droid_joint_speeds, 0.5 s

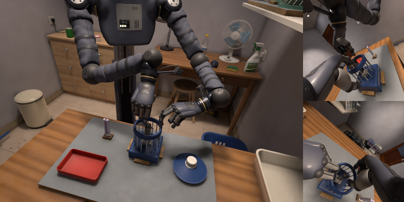R joints 36 -2 -45 92 -12 -108 68, 549 -17 201, 0 0 -100, 86 -50 0, 17, tips 15 24 125, 16 69 126, 6 44 75, -10 40 66, -21 39 59. L joints 40 22 -35 62 104 -77 -85, 557 72 162, -3 -50 -87, 6 87 -50, 47, tips 15 -16 124, 24 -78 126, 6 -78 126, -10 -41 66, -21 -39 59. Torso joints 785. Base. Camera 1008 -162 614, -78 27 -57, 29 96 6

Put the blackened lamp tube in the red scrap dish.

[0.05, -0.02, -0.05, -0.08, 0.02, -0.03, 0.12, 0.81, 0.000, 0.000, 0.000, 0.000, 0.000, 0.000, 0.000, 0.000, 0.000, 0.000, 0.000, 0.000, 0.000, 0.000, 0.000, 0.00, -0.03, 0.00, -0.10, 0.00, -0.01, -0.09, 0.51, 0.000, 0.000, 0.000, -0.002, 0.002, -0.002, 0.002, 0.001, -0.001, 0.000, 0.000, 0.000, 0.000, 0.000, 0.000, 0.002, 0.000, 0.000, 0.000]
